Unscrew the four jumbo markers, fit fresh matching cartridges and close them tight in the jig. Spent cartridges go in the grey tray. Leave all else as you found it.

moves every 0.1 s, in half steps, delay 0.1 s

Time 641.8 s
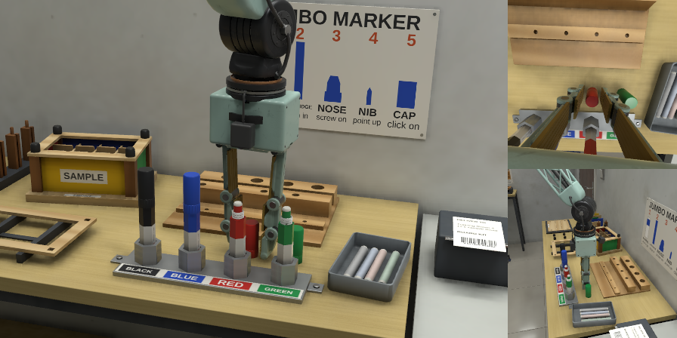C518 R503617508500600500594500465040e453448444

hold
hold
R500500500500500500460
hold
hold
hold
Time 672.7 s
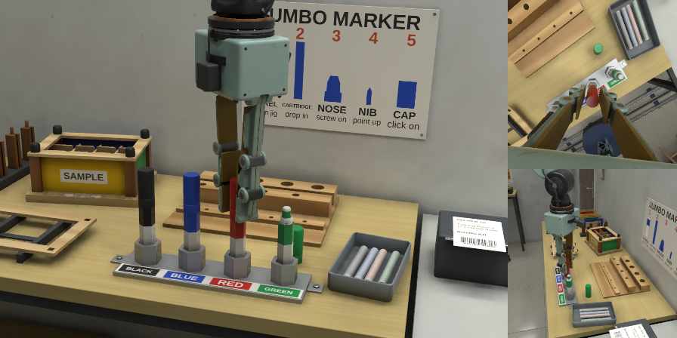C518 R498592488500600500555500417034e445423425

hold
hold
hold
R500500500500518500500
R500502500500548500500
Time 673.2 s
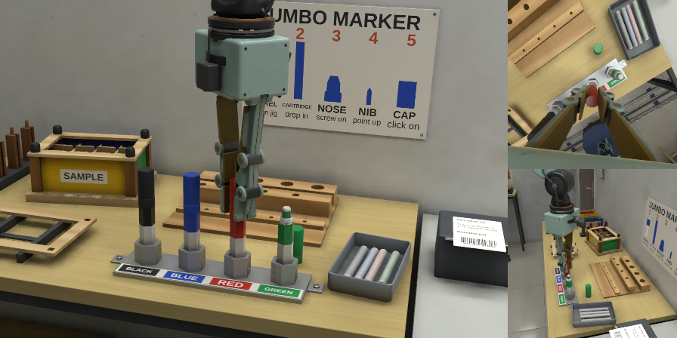C518 R498592488500600500554500416023e445423425

R500502500500568500500
R500502500500574500500
R500502500500574500500
R500504500500574500500
R500504500500576500500
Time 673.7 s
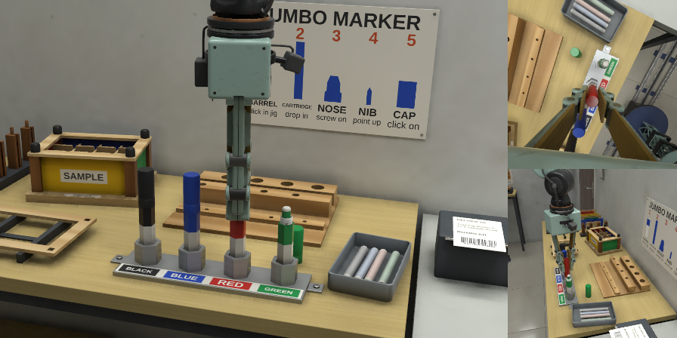C518 R498592488500600500491500400023e445423425

R500504500500574500500
R500504500500574500500
R500506500500574500500
R500506500501570502500
R500506500499562503500
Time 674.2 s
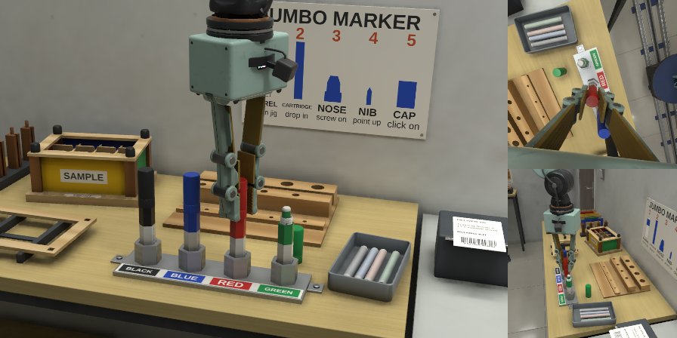C518 R498592488501600500429501430023e444423425

R500506500498554501500
R500506500500552500500
R500506500502554499500
R500506500500554500500
R500506500498544501500
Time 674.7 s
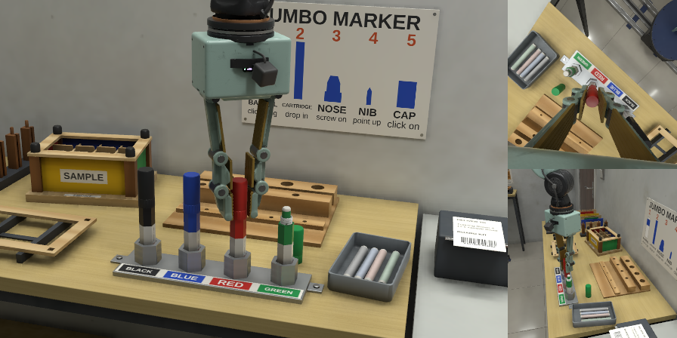C518 R498593488500600500404500473024e445423425

R500506500500522500500
hold
hold
R500500500
hold
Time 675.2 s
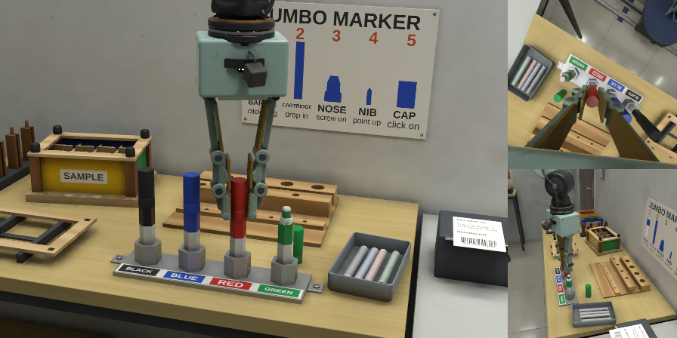C518 R498593488500600500401500487023e445423426

hold
hold
R500500500500500500516
hold
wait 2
R500500500500498500500
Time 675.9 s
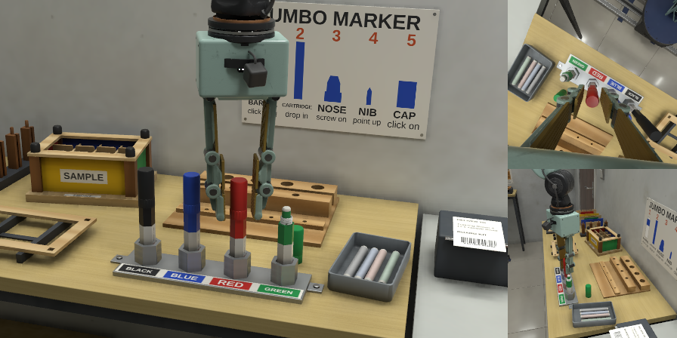C518 R498593488500600500401500487040e445423426

R500484500500484500500
R500462500500462500500
R500438500500440500500
R500428500500428500500
R505432504498426501500
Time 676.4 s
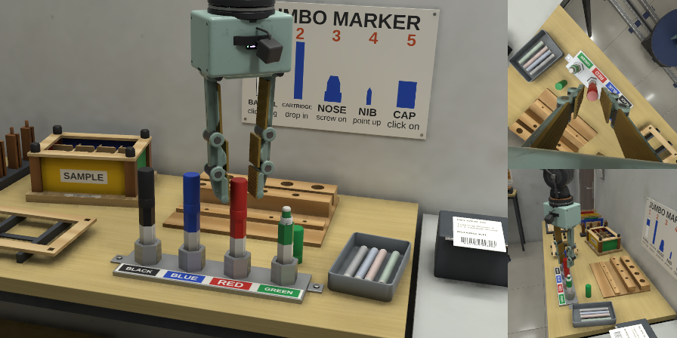C518 R498583488500600501411501455040e442419423

R514442509498430501500
R531468520498432501500
R548486531500430500500
R560500540498426501500
R566504542500424500500
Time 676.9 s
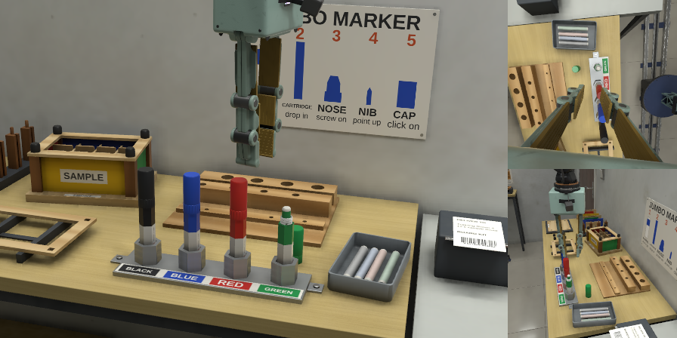C518 R506572494500600500459500409040e442417420

R562512539502422499500
R554524532502420499500
R538540525502420499500
R525554516503422496500
R514566509503422496500
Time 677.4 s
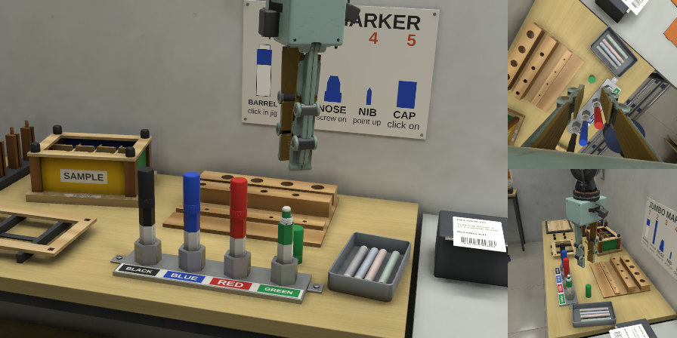C518 R519578502498600499533499406040e452431428

R506574503504422498500
R503576501504428498500
R499568498502434499500
R497552499501448497500
R500536500501468497500
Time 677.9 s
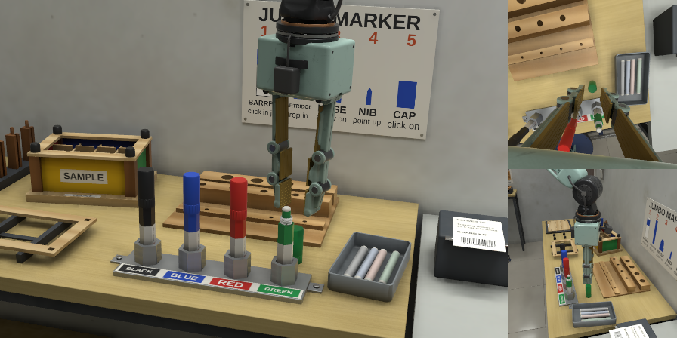C518 R521597503499600499585501448040e458441433

R500514500502484499500
hold
hold
hold
R500526500
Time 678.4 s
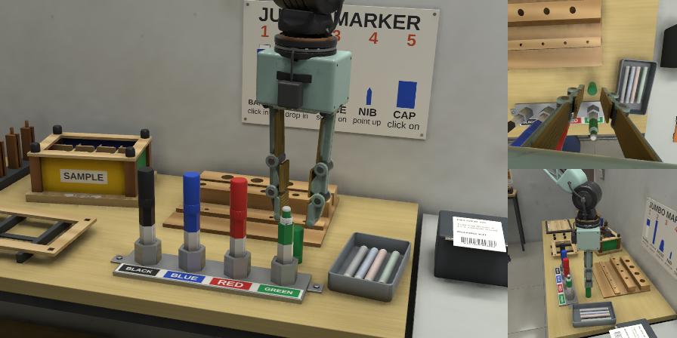C518 R521600503500600500591500458040e459443435

R499552498
R500570500
R500564500
R500550500
R500534500
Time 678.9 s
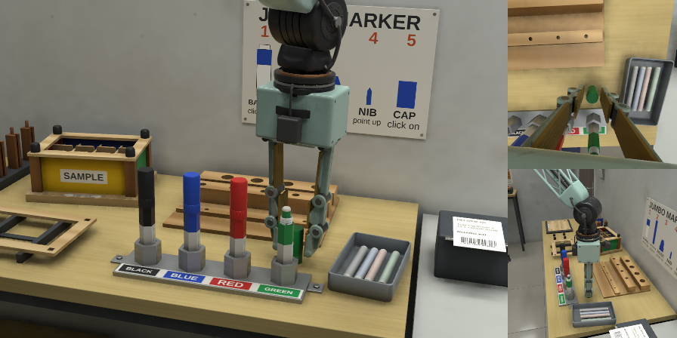C518 R521615503499600500590500457040e462450438

R499512498
R500504500
hold
hold
R500500500500500500460
hold
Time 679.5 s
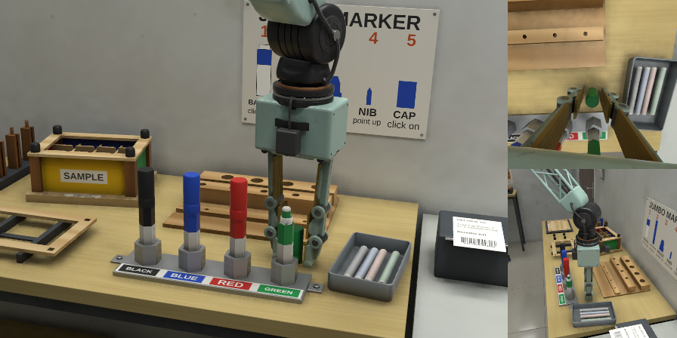C518 R521617503500600500590500457040e463452439

hold
hold
hold
hold
R500498500500496500500
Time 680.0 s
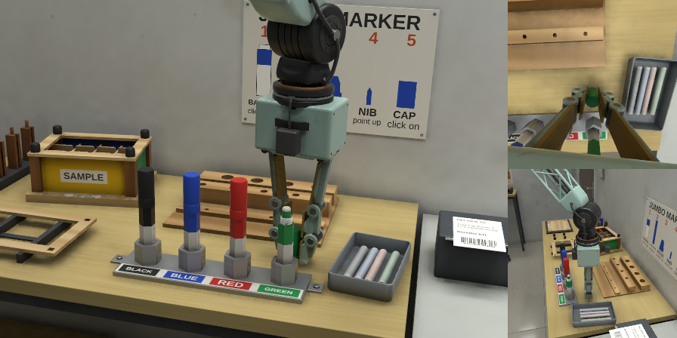C518 R521617503500600500590500457023e463452439

R500484500500478500500
R500466500500456500500
R500448500500438500500
R500442500500426500500
R500438500498422501500
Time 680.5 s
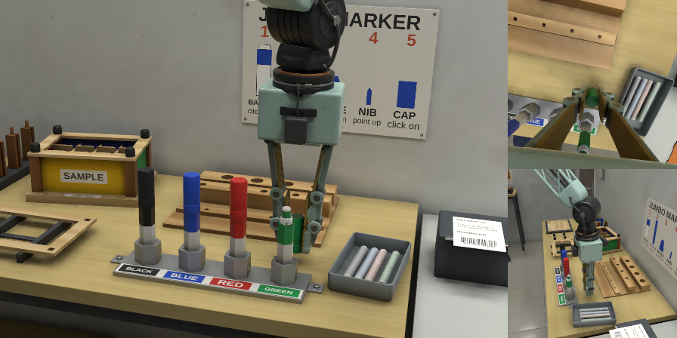C518 R521611503500600500599500486023e461448437

R500440500498422501500
R500440500498422501500
R500440500500420500500
R499442498500420500500
R498448492498422501500
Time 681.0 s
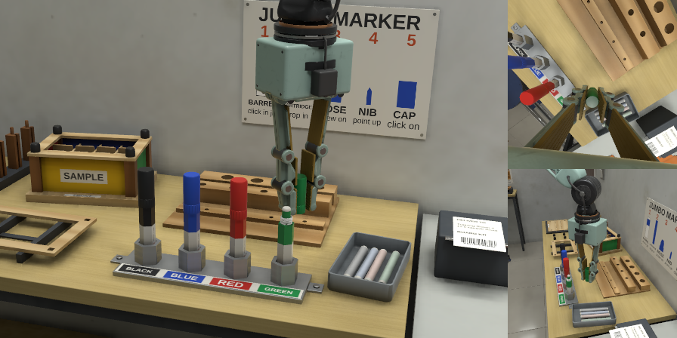C518 R521594503500600500581500558023e457439433

R497456486498422501500
R493462479500420500500
R490472469500422500500
R490480460498422501500
R488490452498424501500
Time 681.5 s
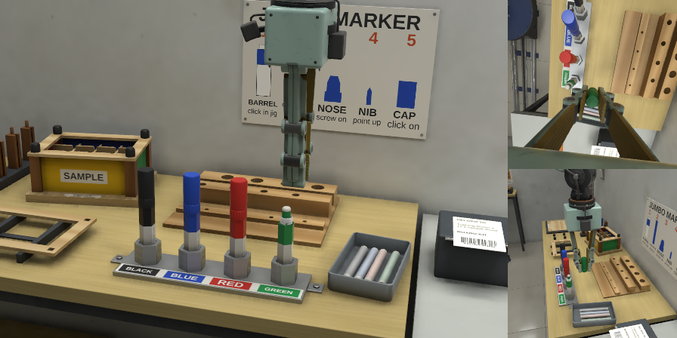C518 R519582498501600501519499598023e453430427

R487496450498426501500
R488500452498434501500
R490506460498444501500
R493514474496460502500
R495520487496478502500
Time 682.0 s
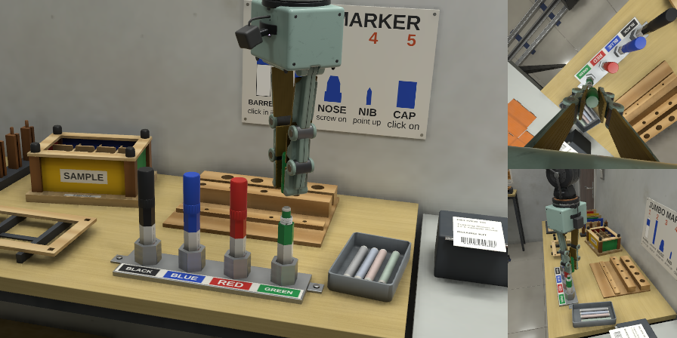C518 R516582486501600501455499589023e451423419

R498516496498492501500
R500506500500498500500
hold
hold
R501506497
